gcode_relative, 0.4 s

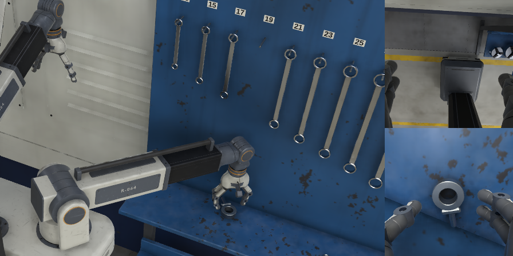R 518 -530 60, 3 1 -100, -51 86 -1, 72, tips 0 -45 145, 12 45 147, -12 45 147. L 562 170 340, 0 0 -100, 0 -100 0, 126, tips 0 75 145, 12 -74 147, -12 -74 147. Camera -865 -774 1419, 76 23 -61, 35 -93 10

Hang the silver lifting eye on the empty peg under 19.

T1 G91 G1 X2.8 Y0.7 Z-32.9 A0.0 B0.0 C0.0 S60.7
T1 M100 (thumb) 0.0 4.1 0.0
T1 M100 (index) 0.0 -6.4 0.0
T1 M100 (middle) 0.0 -6.4 0.0
